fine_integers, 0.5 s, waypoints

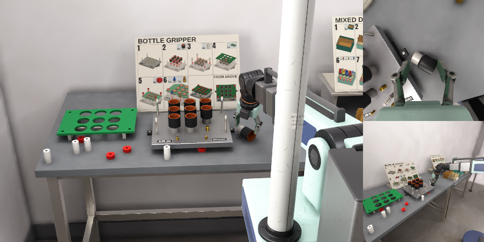R 702 119 51, 37 -1 -93, -49 -86 -18, 65. Camera -847 385 923, 88 -2 -48, -4 -100 -3
70241,11914,5103,-28893,8110,-5573,6506

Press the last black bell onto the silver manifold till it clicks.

69354,12030,7019,-29063,430,-11888,6442
